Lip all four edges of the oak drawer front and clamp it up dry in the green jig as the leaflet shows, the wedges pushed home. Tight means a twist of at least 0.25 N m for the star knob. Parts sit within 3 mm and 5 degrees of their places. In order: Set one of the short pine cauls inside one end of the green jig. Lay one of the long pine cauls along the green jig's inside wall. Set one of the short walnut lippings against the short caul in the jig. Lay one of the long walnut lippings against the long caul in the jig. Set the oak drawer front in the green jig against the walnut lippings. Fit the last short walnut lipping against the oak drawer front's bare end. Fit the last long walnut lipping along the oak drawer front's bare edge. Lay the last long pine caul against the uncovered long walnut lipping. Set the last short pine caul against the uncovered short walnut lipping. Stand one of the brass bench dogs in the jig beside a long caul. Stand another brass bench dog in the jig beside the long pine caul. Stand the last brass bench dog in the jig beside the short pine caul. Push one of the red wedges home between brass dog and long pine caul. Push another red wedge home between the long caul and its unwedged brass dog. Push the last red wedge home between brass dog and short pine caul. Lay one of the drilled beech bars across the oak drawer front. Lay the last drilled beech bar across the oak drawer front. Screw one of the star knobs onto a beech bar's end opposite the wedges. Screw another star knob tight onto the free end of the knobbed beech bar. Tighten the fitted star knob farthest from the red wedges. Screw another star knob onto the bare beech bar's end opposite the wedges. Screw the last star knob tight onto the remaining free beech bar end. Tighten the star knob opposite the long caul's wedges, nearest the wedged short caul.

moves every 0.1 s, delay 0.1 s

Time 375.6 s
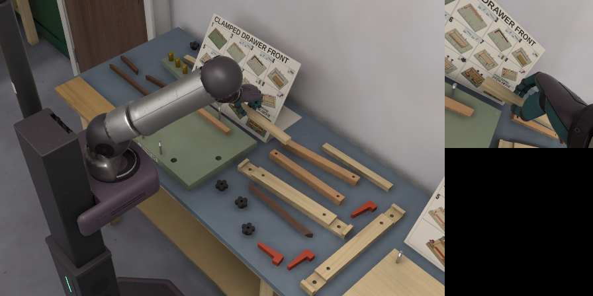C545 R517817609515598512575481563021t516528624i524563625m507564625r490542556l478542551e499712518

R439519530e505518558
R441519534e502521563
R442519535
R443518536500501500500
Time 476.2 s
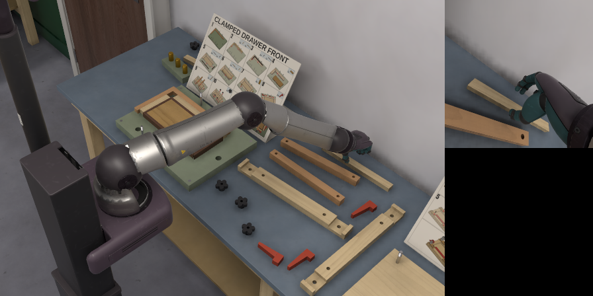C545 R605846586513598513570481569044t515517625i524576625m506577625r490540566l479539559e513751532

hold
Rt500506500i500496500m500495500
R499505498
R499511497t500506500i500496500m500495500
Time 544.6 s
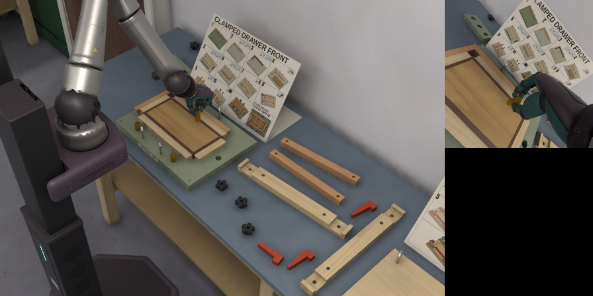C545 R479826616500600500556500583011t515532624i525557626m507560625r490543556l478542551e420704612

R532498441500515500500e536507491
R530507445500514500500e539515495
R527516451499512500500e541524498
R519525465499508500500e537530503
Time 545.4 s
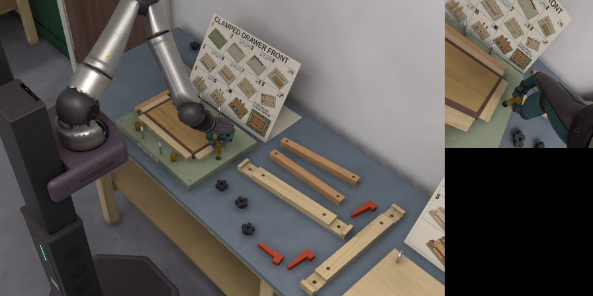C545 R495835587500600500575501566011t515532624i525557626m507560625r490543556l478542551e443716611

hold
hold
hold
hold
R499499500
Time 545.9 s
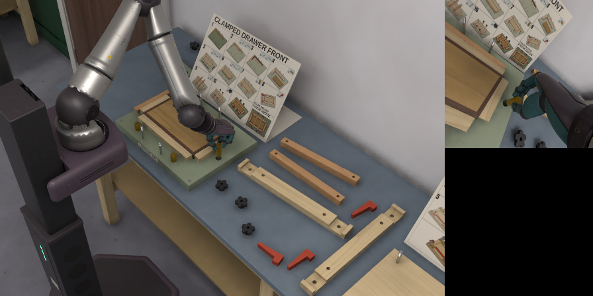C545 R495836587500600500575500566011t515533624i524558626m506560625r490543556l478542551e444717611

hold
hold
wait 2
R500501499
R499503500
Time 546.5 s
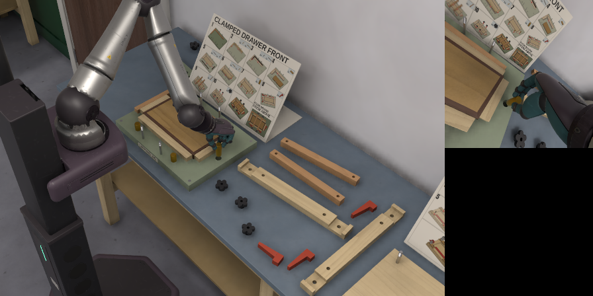C545 R495836587500600500575500566011t515533624i524558626m506560625r490543556l478542551e444717611

R499505500
R499506500
R499506500
R499506500
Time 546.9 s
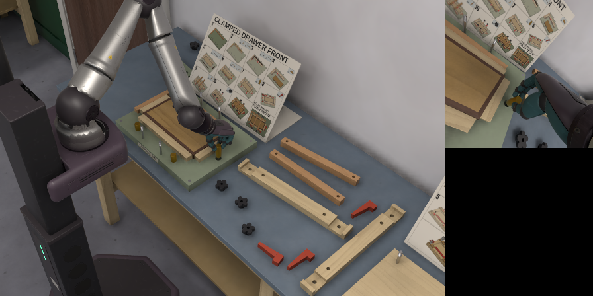C545 R495838588500600500575500566011t515533624i524558626m506560625r490543556l478542551e444718612

R499506500
R499506499
R499506499
R500506499
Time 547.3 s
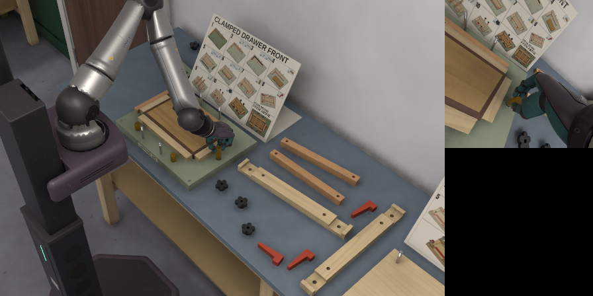C545 R495840588500600500575500566011t515533624i524558626m506560625r490543556l478542551e445720612

R500506499
R500506499
R499506499
R499506499
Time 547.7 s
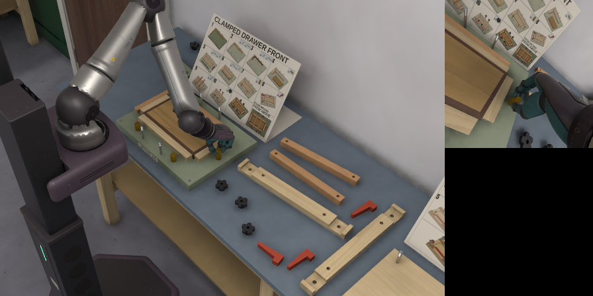C545 R495842588500600500575500566011t515533624i524558626m506560625r490543556l478542551e446722613

R499506499
R500506499
R500505499
R500503499
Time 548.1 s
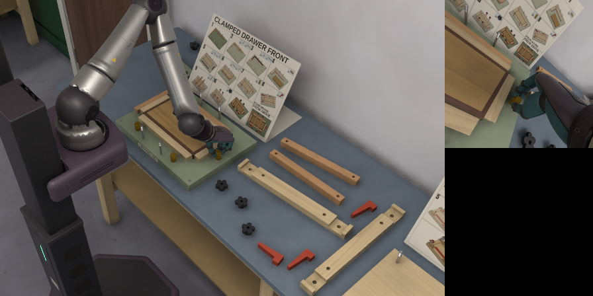C545 R495845588500600500575500566011t515533624i524558626m506560625r490543556l478542551e448725613

hold
hold
Rt502513496i499492497m500494498
Rt501505499i500497499m500498499
Rt500499500i500501500m500501500
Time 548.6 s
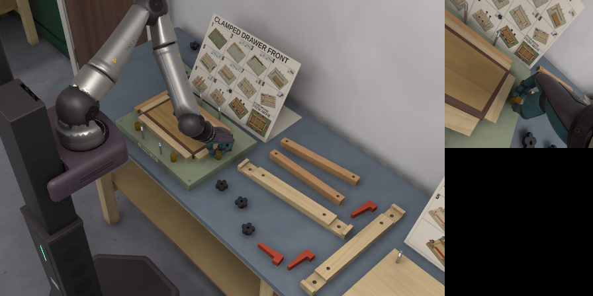C545 R495845588500600500575500566012t515533624i524558626m506561625r490543556l478542551e448725613

Rt500497500i499503500m500503500
Rt500495500i500505500m500505500
Rt500490500i499513499m500510500r500498503l501498502
Rt500493500i500510499m500507500r500499503l500499503
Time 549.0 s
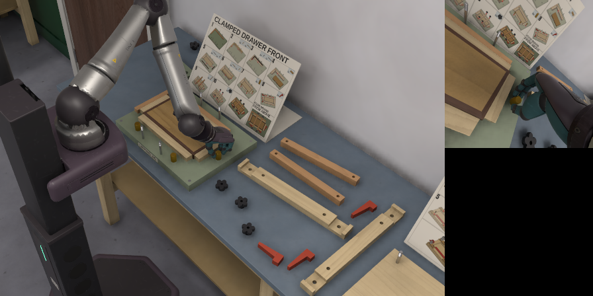C545 R495845588500600500575500566021t515528624i524563626m506565625r490543556l478542551e448725613

Rt500497500i500506500r500498506l500498505
Ri500501500l500500504
Ri500499500l500500502
R500498499r500500502l501500502
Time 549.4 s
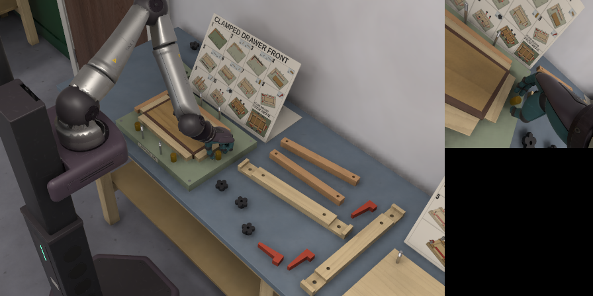C545 R495845588500600500575500566033t515523624i524571625m506571625r490541562l478540556e448725613

R500487497500498500500r500500502l500500502e496491497
R501477492500494500500r500500502e496483493
R502477482500483500500r500500502l500500501e511489485
R504485470500473500500e528502479
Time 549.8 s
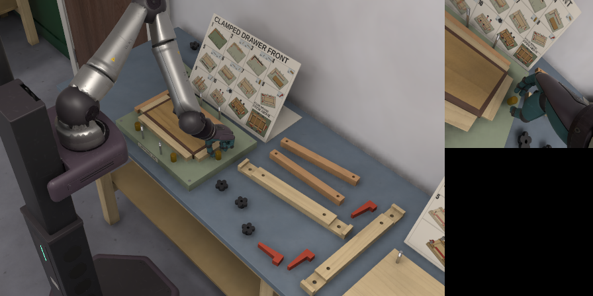C545 R495841587500600500572500569032t515523624i524570625m506571625r490541565l478540558e447723613

R505494462500465500500e540515475
R505499459500462501500l501499501e543521472
R505500459501462501500e541523472
R505499459501462501500e537524472
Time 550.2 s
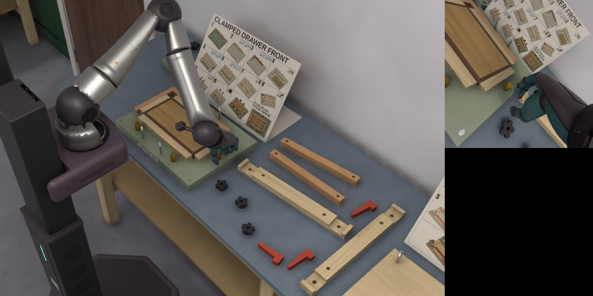C545 R497838574500600499539501592032t515523624i524570625m506571625r490541566l479539559e458725605

R505499459501462500500
R505499459500462500500
R505500459500462500500
R504500460500462501500
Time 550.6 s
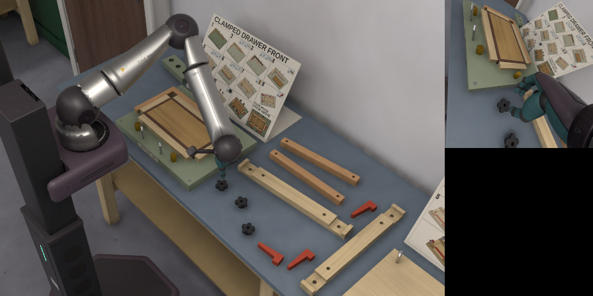C545 R499838561501600500494500600032t515523624i524570625m506571625r490541566l479539560e470733595

R505499460500462501500
R505499460500462500500
R505499460500461500500
R504499460500461500500e511520487
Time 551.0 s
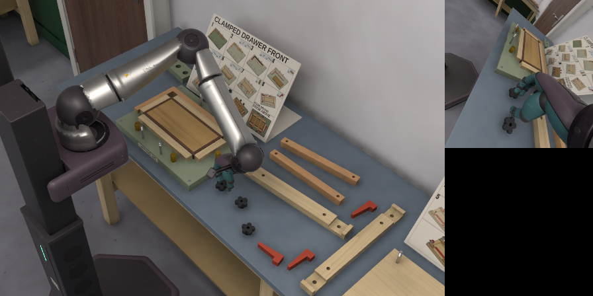C545 R501838547500600500450500586032t515523624i524570625m506571625r490541566l479539560e477740588

R505499461500462500500e509520490
R504500462499464500500
R504499467499469500500
R503500474500475500500
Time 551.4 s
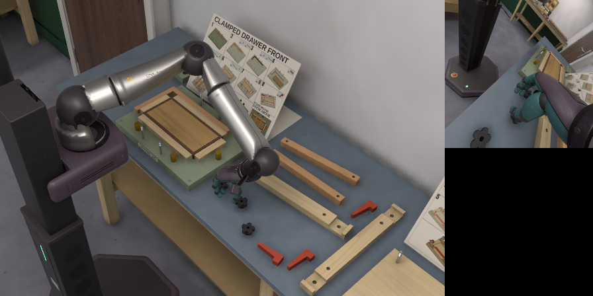C545 R503838533500600500417500556032t515523624i524570625m506571625r490541566l479539560e480747583

R501499484500485500500
hold
hold
hold
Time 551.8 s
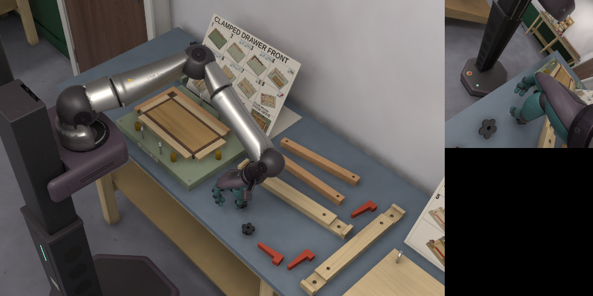C545 R503838528500600500408500540032t515523624i524570625m506571625r490541566l479539560e481749582

hold
R499500500500500500500
Rt500499500i500502501m500499500
Rt499492501i498511502m499492496
R499499500t499479502i496523502m499476477
Rt500470499i496529498m499476462
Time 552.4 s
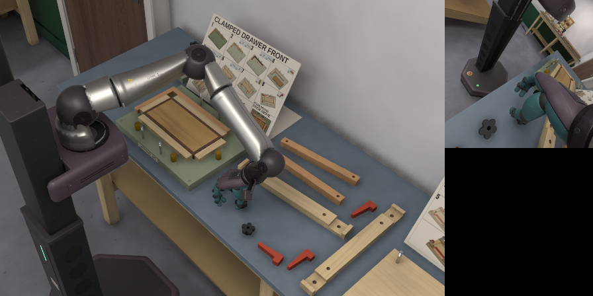C545 R503838528500600500408500540038t515518625i523578627m505565622r490541566l479539560e481749582

Rt501474497i494522496m502486462
Ri495512497m501498476
Rm500498490
Rm500499494
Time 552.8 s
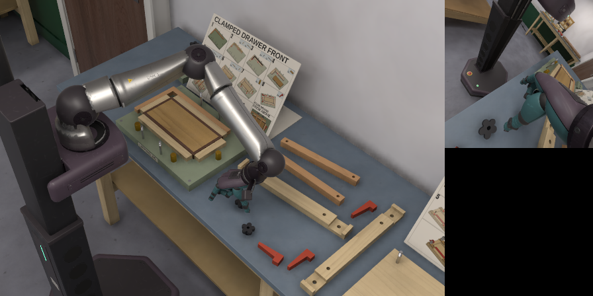C545 R503838528500600500408500540071t515489623i516605624m506545579r490541566l479539560e481749582

hold
hold
B500498500
B500489500
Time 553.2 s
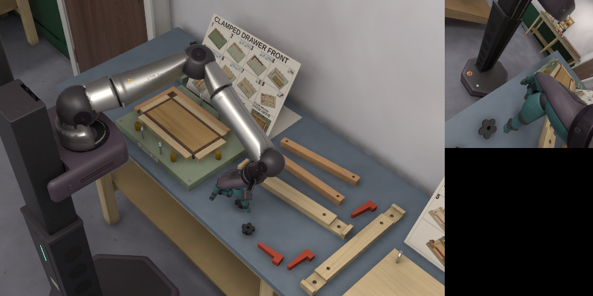C545 R503838528500600500408500540071t515488623i516604624m506544574r490541566l479539560e481749582

B500475500
B500460500
B500449500
B500442501
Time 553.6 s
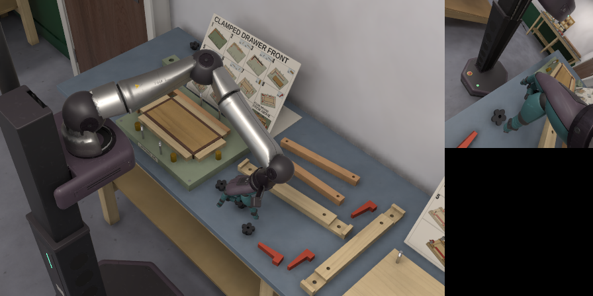C545 R511838519500600500408500540071t515488623i516604624m506544574r490541566l479539560e488749575

B500439501
B500440500
B500444500
B500452500
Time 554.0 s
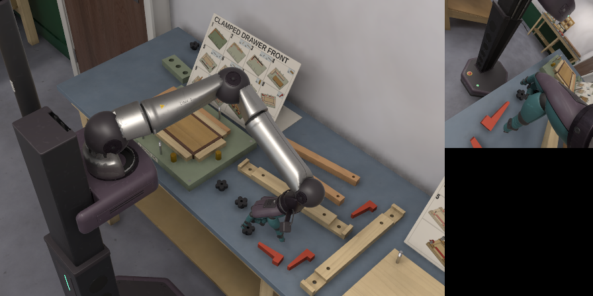C545 R529838499500600500408500540071t515488623i516604624m506544574r490541566l479539560e504749556

B500464500
B500478500
B500491500
hold
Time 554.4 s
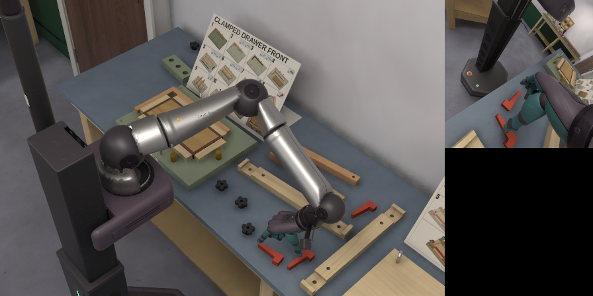C545 R538838489500600500408500540071t515488623i516604624m506544574r490541566l479539560e515749544

hold
hold
hold
hold
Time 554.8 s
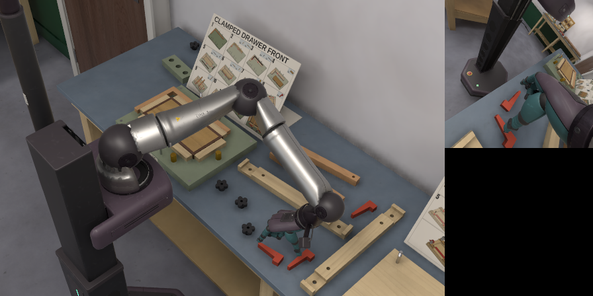C545 R537838490500600500408500540071t515488623i516604624m506544574r490541566l479539560e515749544

hold
hold
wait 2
R499501500t500502500i500499500
R498506501t500516501i500488501
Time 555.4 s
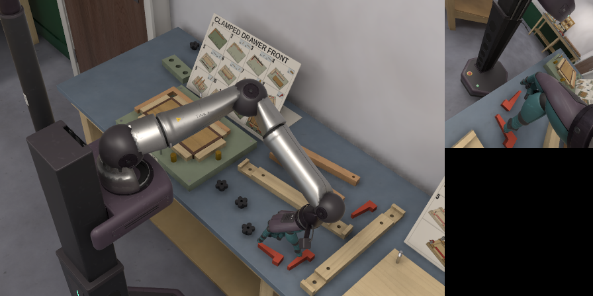C545 R538838489500600500408500540071t515488623i516604624m506544574r490541566l479539560e515749543

R498513501t499516501i499488501
R497520502t499514501i499490500
R497523501t500513500i500491499
R498517501t500514500i500490500
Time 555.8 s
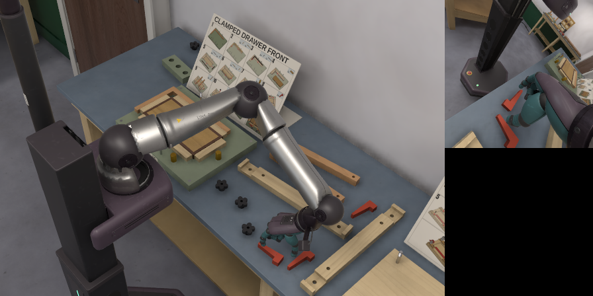C545 R537842490500600500408500540048t515504624i515591626m506544574r490541566l479539560e516751543

Rt500512500i500490500
R499502500t500509500i500488500
Rt501500500i500498500
Rt501507499i501491499m500500498r500500499l500500498
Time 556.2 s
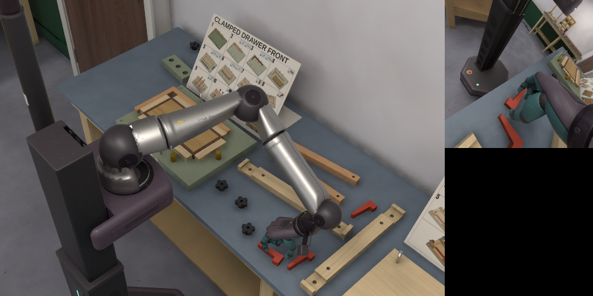C545 R537846490500600500408500540027t515519625i515577626m506544574r490541566l479539560e516754543

Rt500499500i500498500m501500500r500499500l500501500
Rt500507499i500490499m500500499r500500499l500500499
Rt499499500i499500500m500500501r500500501l500500501
Rt500508499i500493499m500500499r500500499l500500499
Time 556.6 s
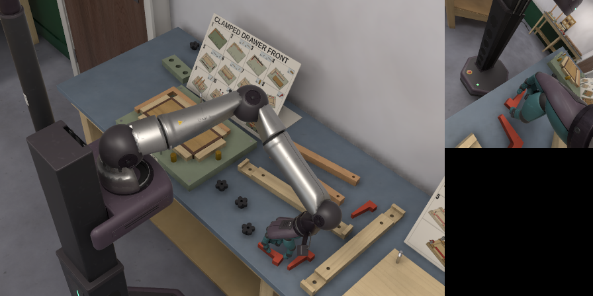C545 R537846490500600500408500540021t515522624i515571625m506544573r490540565l479539559e516754543

Rt500499500i500502500m500500501r500500501l500500501
hold
hold
hold
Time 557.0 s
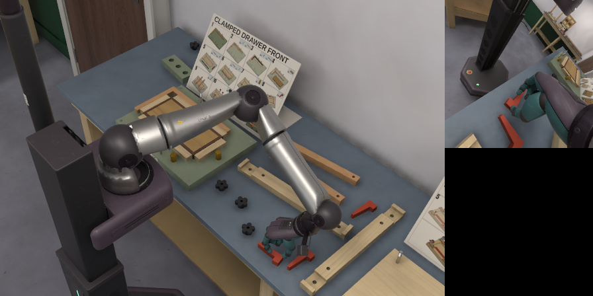C545 R537846490500600500408500540018t515524624i515570625m506543574r490540566l478539559e516754543

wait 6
R498500500
hold
hold
hold
R499505499t500504500i500496500
R499511499
R499517499i500496500
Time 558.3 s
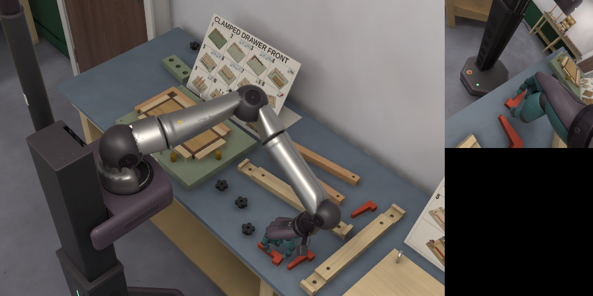C545 R537847490500600500408500540018t515524624i515570625m506544574r490540566l478539560e516754543

R500519499t500503500i500496500
R500518500i500496500
R500514501t500503500i500496500
R500508502t500503500i500496500
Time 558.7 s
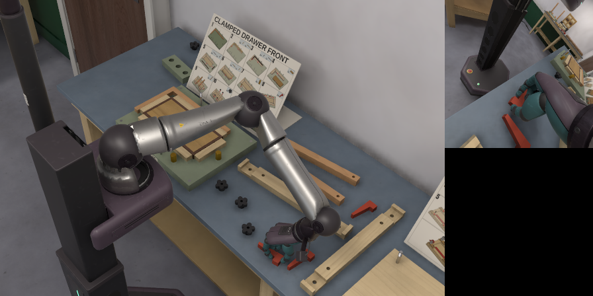C545 R537853490500600500408500540012t515528624i516565625m506544574r490540566l478539560e517758541

Rt500503500i500496500
Rt500499500i500499500
R499500500t500507498i501492497m500500499r500500499l501500499
Rt501515496i502486495m500500497r500500497l501500497
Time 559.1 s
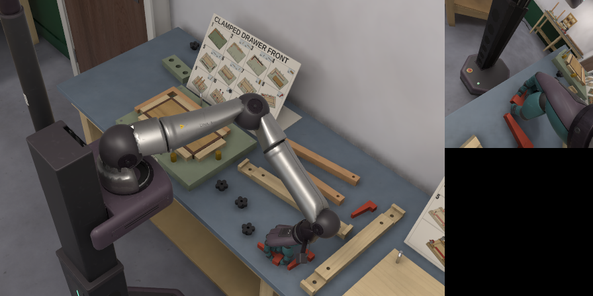C545 R537855490500600500408500540009t515529624i515563626m506544574r490540566l478539560e517759541

Rt502519494i503482494
Ri503484494m500500497r500500497l501500497
Rt502519494i503482494m500500497r500500497l501500497
Rm500500497r500500497
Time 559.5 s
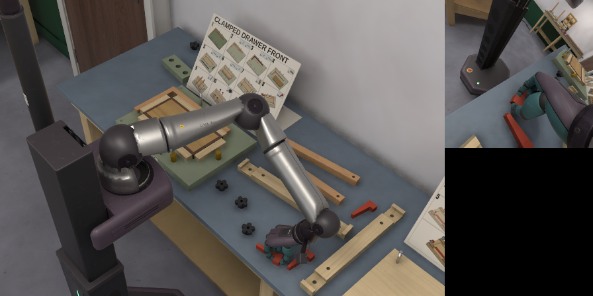C545 R537855490500600500408500540006t515531624i516561625m506544571r490540563l479539557e517759541

R499497499m500500497r500500497l500500498
R499486500
R498472501m500500497r500501497l500500498
R493459508
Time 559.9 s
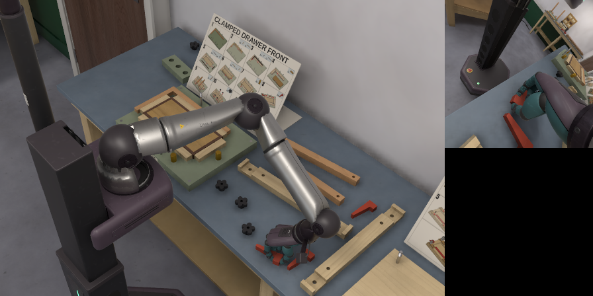C545 R537854490500600500408500540006t515531624i516560625m506544567r491540560l479539554e517759541

R486454516t503519494i502482493m500500497l500501498
R475460529500501500500r499501499
R466471540500502500500
R459484548m500501498r499501499l500501499e467477546
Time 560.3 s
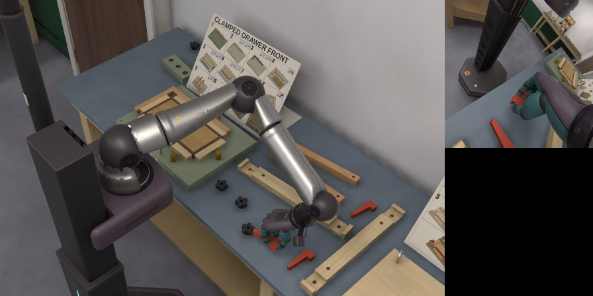C545 R533840495500600500408500540006t515531624i516560625m506544564r490541557l479540552e513748548

R457491552500503500500e463482547
R456494553
R456495553500503500500r500502499l500501500
R455495552500503501500
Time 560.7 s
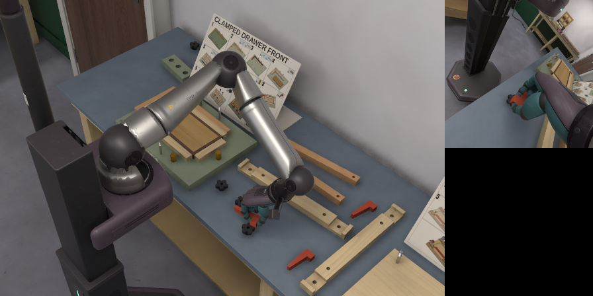C545 R519836513501600500410501543007t515531624i515560625m507545562r490542556l478541551e500740565

R456496552500503501500
R456496552500503501500
R456496552e448481528
R456495553501503500500e445481525
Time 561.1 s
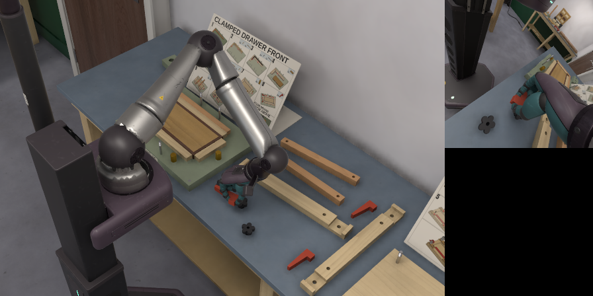C545 R504834531500600499411501546007t515531624i515560625m507545562r490543556l478542551e484732577

R455495552e443481520
R456495552501503500500e443479515
R456495552e442479510
R457495552500503500500e442479506
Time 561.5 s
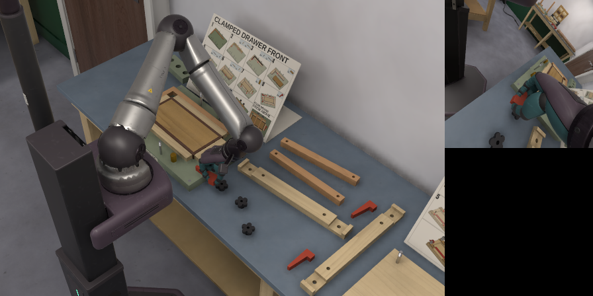C545 R489833550501600499413501549007t515531624i515560625m507545562r490543556l478542551e464726584

R456496552500503501500e443480502
R456496551501503500500e445481498
R456495552501503500500e447480493
R457495552e449482491
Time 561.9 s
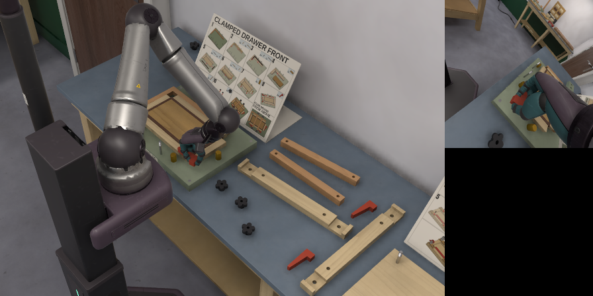C545 R474832568500600499414501551007t515531624i515560625m507545562r490543556l478542551e444718586

R457495552501503500500e452485489
R457495551501503500500e455487488
R456495551e459488486
R456496552501502500500e463491487
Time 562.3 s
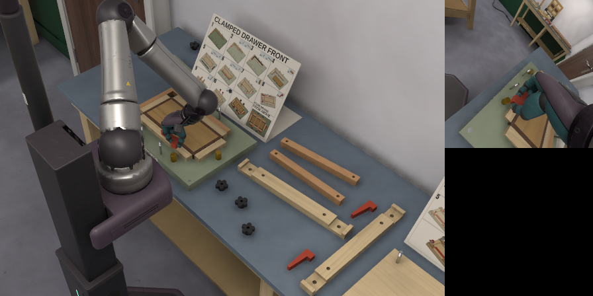C545 R459830587501600499416501554007t515531624i515560625m507545562r490543556l478542551e427713582

R457498551501503501500e467496489
R460506549
R464515543500502500500
R474524530500502500500
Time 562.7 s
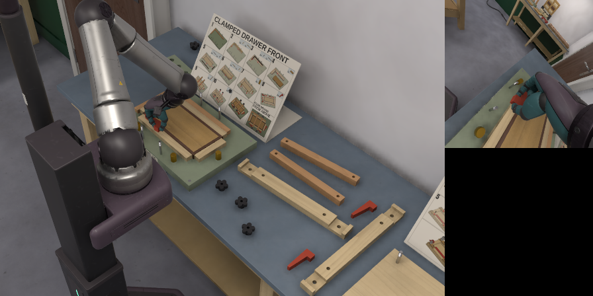C545 R444830605500600500418500557007t515531624i515560625m507545562r490543556l478542551e415711579

R484527517
R494521506
R498511501
Rt504519494i503483493
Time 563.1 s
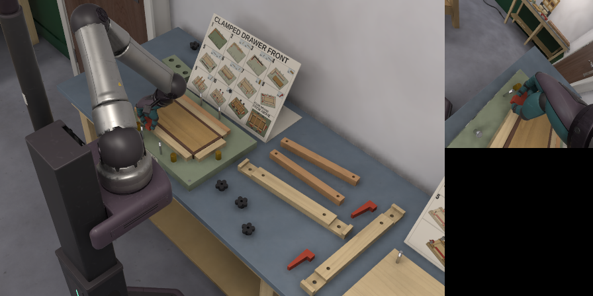C545 R437839614500600499419501558007t515531624i515560625m507545562r490543556l478542551e412717582

R500500499501500500500
hold
hold
R500499498
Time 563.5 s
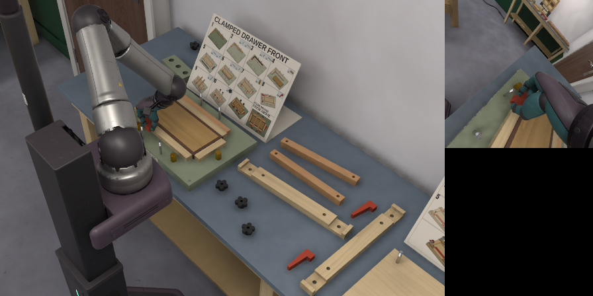C545 R437839614500600500419500558007t516531624i516561625m507545562r490543556l478542551e412718582

hold
R498501496500501499500
R496506494501504499500
R495512493501505499500e492507502
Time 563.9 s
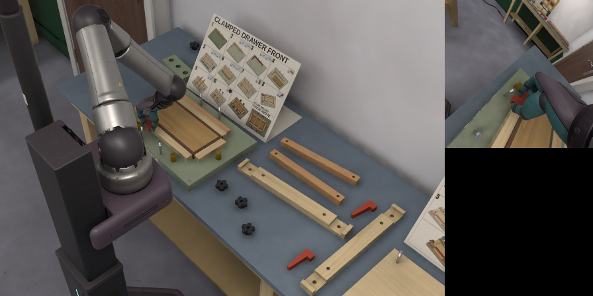C545 R436840613501600500419501559007t516531624i516561625m507545562r490543556l478542551e412718582

R496516494501504499500
R498517497
R499516500
R500512502
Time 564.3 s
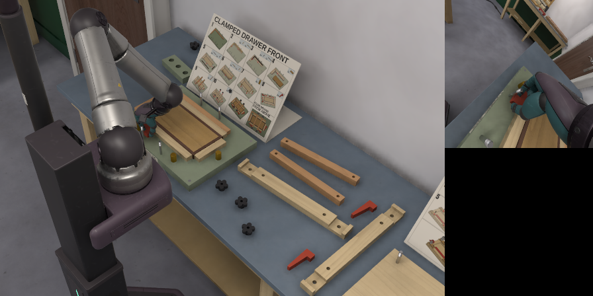C545 R435845612502600500422501562007t516531624i516561625m507545562r490543556l478542551e410721583

R500507501
hold
hold
hold
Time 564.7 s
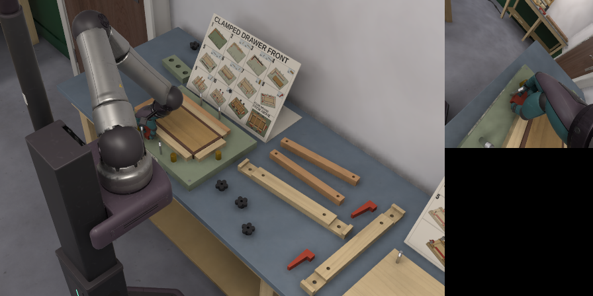C545 R435848613502600500422501562007t516531624i516561625m507545562r490543556l478542551e411724585

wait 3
R500499498
hold
hold
R501498499505504506500t501510497i502491497
R502496500509507511500t499500500i500499500
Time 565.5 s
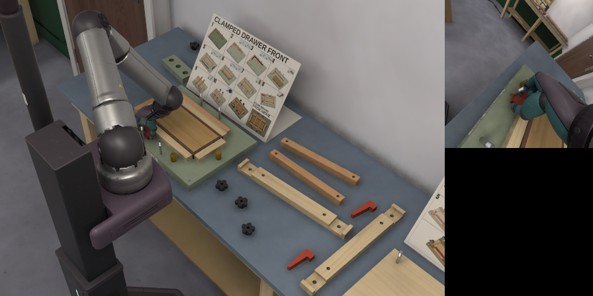C545 R435848613502600501422501562007t516531624i516561625m507545562r490543556l478542551e411724585

R503495501513509515500t500498500i500502500
R503494501514509516500t500496500i499504500e531512512
R503494500515509516500t500490500i499511500m500500502r500499502l500499501
R503494500515509515500t500484500i500518500m500499507r500496504l501498505
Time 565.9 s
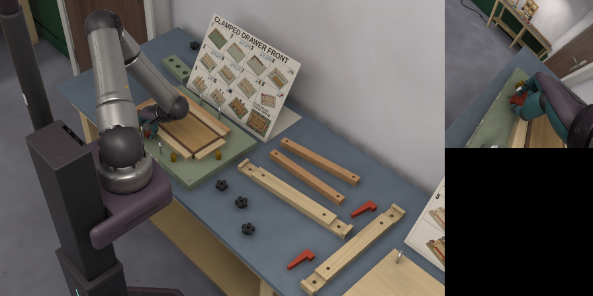C545 R435846614487598513429482568011t516528624i516563625m507545562r490543556l478542551e420726588

R503495500516509515500t500489500i500518499m500498508r500499505l500499503
R502496500515509514500i500513499m500499507r500499503l501499505
R499497502511507509500t499500500i500501500m500500505r500501504l501499504
R496498505i500496501
